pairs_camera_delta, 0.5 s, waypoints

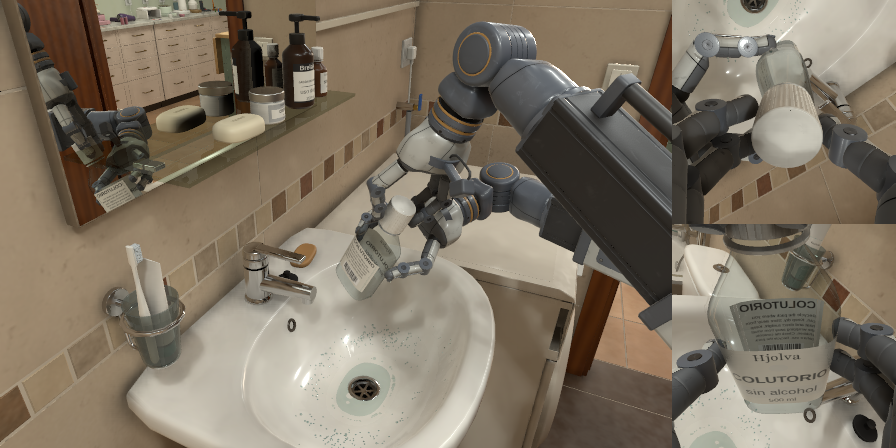R 63 40 747, -86 42 -30, -51 -73 45, 63, tips 0 -44 145, 12 37 147, -12 36 146. L 85 -17 680, -33 66 67, -91 -4 -41, 31, tips 0 28 145, 12 -24 146, -12 -17 145. Camera 1420, 0 -88 -48

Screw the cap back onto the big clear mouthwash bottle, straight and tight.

R: position x=+0 y=+0 z=+0 rotation rx=-0.2 ry=-0.1 rz=-0.4 grip=-15 thumb thumb_x=+0 thumb_y=+32 thumb_z=-7 index index_x=+0 index_y=-23 index_z=-5 middle middle_x=+0 middle_y=-23 middle_z=-4 | L: position x=+0 y=+1 z=+1 rotation rx=-0.2 ry=+0.3 rz=+0.2 grip=+39 thumb thumb_x=+0 thumb_y=+16 thumb_z=+0 index index_x=+0 index_y=-17 index_z=+1 middle middle_x=+0 middle_y=-25 middle_z=+1
